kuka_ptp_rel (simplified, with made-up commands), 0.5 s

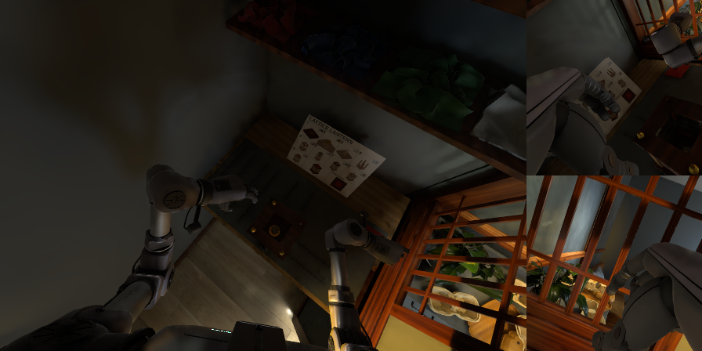R joints -13 4 91 -66 -99 123, 275 -474 291, 2 -63 -78, -41 -72 56, 29, tips 15 15 125, 23 75 126, 5 43 74, -11 40 66, -27 37 59. L joints 4 14 131 -124 100 153, 330 89 468, -5 -18 -98, -51 85 -13, 63, tips 15 -7 124, 24 -86 126, 5 -86 126, -11 -40 66, -27 -38 59. Torso joints 786. Base. Camera 215 7 1023, 36 5 -93, 13 -99 0

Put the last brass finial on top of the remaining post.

R: PTP_REL {A1 -0.98, A2 4.97, A3 -18.86, A4 7.67, A5 19.85, A6 -24.12}
R: GRIP(22.6)
R: SET_thumb({thumb_x 0.0, thumb_y 2.2, thumb_z -0.4})
R: SET_index({index_x -0.4, index_y -0.5, index_z 0.0})
L: PTP_REL {A1 0.01, A2 0.05, A3 -0.01, A4 0.03, A5 -0.02, A6 0.01}
L: GRIP(63.5)
